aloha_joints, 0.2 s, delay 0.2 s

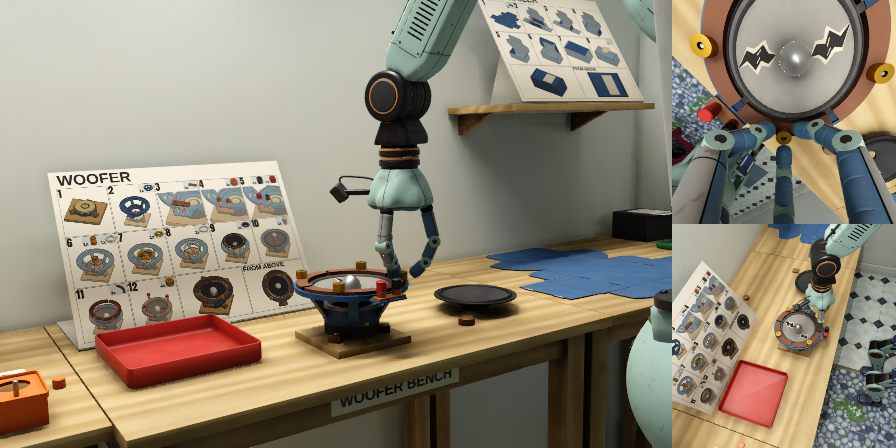R joints -12 25 116 -4 32 86, 414 94 115, 0 0 -100, 33 -95 0, 23, tips 0 -19 147, 17 10 147, -17 9 147. Torso joints 280. Base. Camera -349 746 321, 81 -57 -14, -58 -82 -3
[-0.217, 0.440, 2.018, -0.063, 0.555, 1.507, 0.16, 0.000, -0.019, 0.147, 0.017, 0.010, 0.147, -0.017, 0.009, 0.147, 0.280, 0.000, 0.000, 0.000]

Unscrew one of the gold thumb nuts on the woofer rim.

[-0.217, 0.438, 2.022, -0.066, 0.550, 2.344, 0.16, 0.000, -0.019, 0.147, 0.017, 0.010, 0.147, -0.016, 0.009, 0.147, 0.280, 0.000, 0.000, 0.000]
